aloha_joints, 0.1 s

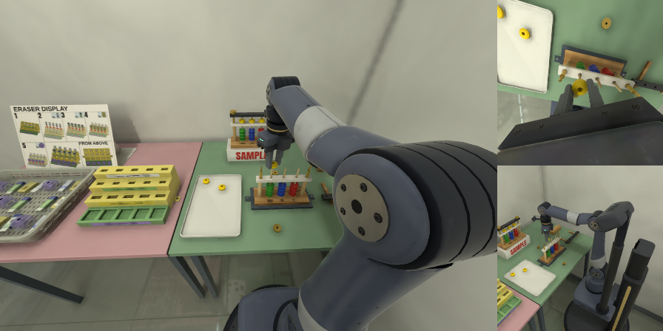R joints -8 13 74 0 93 -23, 447 55 187, 0 1 -100, 50 -86 -1, 28. Torso joints 304. Base. Camera 25 151 539, 76 -3 -65, -3 -100 0
[-0.135, 0.228, 1.285, 0.007, 1.629, -0.394, 0.25, 0.304, 0.000, 0.000, 0.000]

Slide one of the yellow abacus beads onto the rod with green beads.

[-0.135, 0.229, 1.290, 0.008, 1.623, -0.393, 0.22, 0.304, 0.000, 0.000, 0.000]
